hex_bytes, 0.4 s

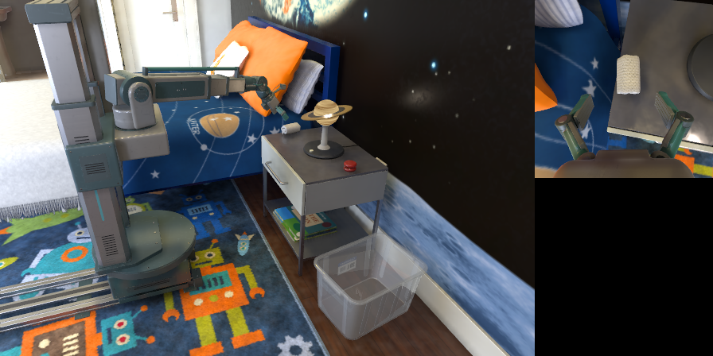R 67 659 1817, 50 81 31, 51 2 -86, 95. Base. Camera 1275, 0 49 87, 100 0 0

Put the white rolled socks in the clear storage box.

81481C88F7E780380003F800800800
